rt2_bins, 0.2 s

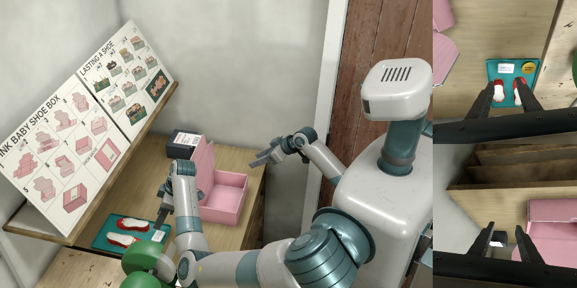R 658 -348 986, 71 15 -68, -20 98 0, 50. L 739 100 975, 34 22 -91, -55 83 0, 51. Base. Camera -138 740 2159, 53 -57 -63, -75 -66 -4

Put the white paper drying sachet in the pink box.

0 128 128 128 128 128 128 155 134 133 103 128 128 128 120 128 128 128
